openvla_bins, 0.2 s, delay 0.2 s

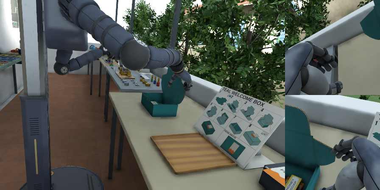R 190 -51 1038, -25 65 72, 95 2 30, 75, tips 15 1 124, 21 92 125, 4 92 125, -12 92 122, -27 92 108. L -105 -187 1406, 35 89 29, -86 43 -29, 30, tips 15 -25 124, 21 -69 125, 4 -69 125, -12 -70 122, -27 -72 109. Base. Camera 1234, 11 -95 -28

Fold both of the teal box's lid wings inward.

134 126 127 134 129 130 201 128 128 128 128 128 128 128 128 128 128 128 128 128 128 128 128 128 128 128 128 128 79 128 128 128 128 128 128 128 128 128 128 128 128 128 128 128 128 128 128
